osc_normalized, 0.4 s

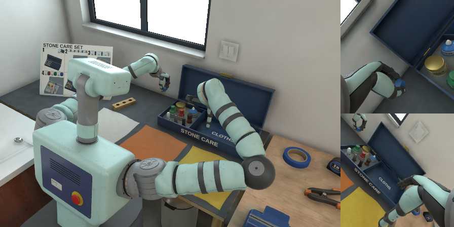R 460 -266 231, 0 0 -100, 100 0 0, 81, tips 13 -10 103, 18 89 104, 3 90 105. L 694 116 132, 0 0 -100, -99 11 0, 12, tips 13 -27 104, 17 -53 105, 4 -50 105. Base. Camera -350 -564 849, 70 43 -57, 54 -84 3

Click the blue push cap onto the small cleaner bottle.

[0.000, -0.002, 0.000, 0.000, 0.000, 0.000, -1.00, 0.000, 0.000, 0.000, 0.000, 0.000, 0.000, 0.000, 0.000, 0.000, -0.010, -0.460, 0.031, -0.001, 0.003, -0.144, 1.00, 0.000, 0.000, 0.000, 0.000, 0.000, 0.000, 0.000, 0.000, 0.000, 0.000, 0.000, 0.000]
